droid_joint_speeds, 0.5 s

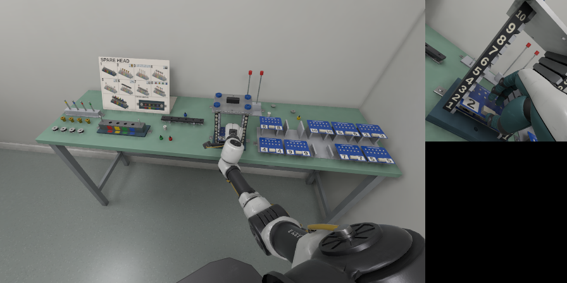R joints 22 14 56 -55 -27 75, 621 -430 67, 44 -30 -85, 70 -48 53, 20, tips 14 28 125, 24 63 126, 6 62 125, -10 43 56, -22 42 51. Torso joints 413. Base. Head -28 45. Camera 67 -42 713, 62 -33 -71, -47 -88 0

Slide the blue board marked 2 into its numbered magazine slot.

[0.02, 0.00, -0.04, -0.07, 0.02, 0.07, 0.79, 0.002, 0.002, 0.000, 0.000, 0.000, 0.000, 0.000, 0.000, 0.000, 0.000, -0.002, 0.010, -0.001, 0.000, 0.005, 0.000, 0.000, 0.000, 0.000, 0.00, 0.00]
